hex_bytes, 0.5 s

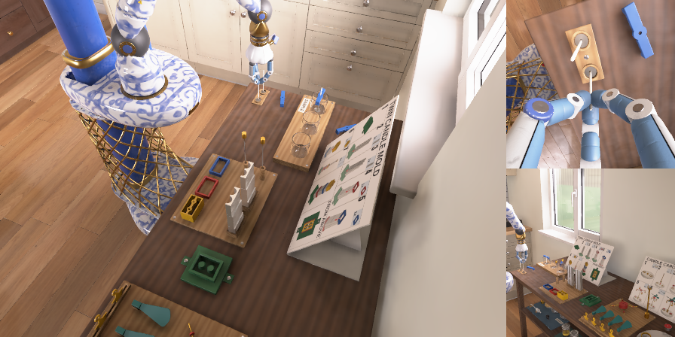R 17 749 1006, -1 100 1, 38 1 -93, 0, tips 0 -7 146, 7 4 146, -6 3 146. Base. Camera 849, 0 78 63, 100 0 0

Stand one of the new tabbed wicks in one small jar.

8638FB5F37E47F9819FFF800800800800800800800800800800800800
